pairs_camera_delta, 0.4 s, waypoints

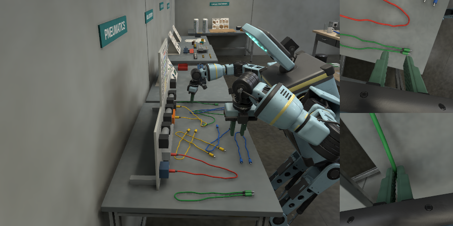R 162 -87 2006, -10 90 43, -29 39 -87, 5. L 251 72 1018, 2 78 62, 100 -1 -2, 26. Base. Camera 761, -2 -91 -40

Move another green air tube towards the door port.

R: position x=+7 y=-156 z=-52 rotation rx=+1.7 ry=-3.5 rz=+8.2 grip=-5 | L: position x=+0 y=+0 z=+0
